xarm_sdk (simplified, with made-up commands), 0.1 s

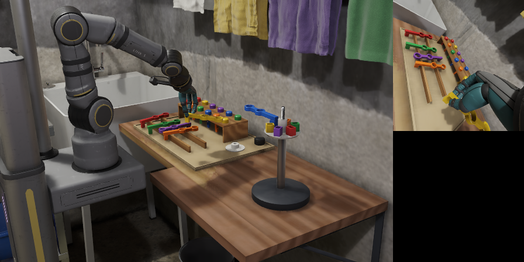R 385 7 160, 0 0 -100, 86 51 0, 7, tips 13 29 105, 18 48 106, 4 49 105. Base. Camera -320 -1281 632, 46 82 -34, 86 -51 -3
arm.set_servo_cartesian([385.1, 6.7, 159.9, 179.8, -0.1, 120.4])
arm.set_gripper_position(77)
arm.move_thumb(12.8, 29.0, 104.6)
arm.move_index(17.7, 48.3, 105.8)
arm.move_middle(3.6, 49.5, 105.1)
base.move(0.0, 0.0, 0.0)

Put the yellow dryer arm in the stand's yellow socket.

arm.set_servo_cartesian([387.9, -21.4, 175.8, 179.8, -0.1, 108.4])
arm.set_gripper_position(0)
arm.move_thumb(14.6, 43.0, 100.2)
arm.move_index(17.0, 38.5, 102.3)
arm.move_middle(3.8, 44.6, 103.1)
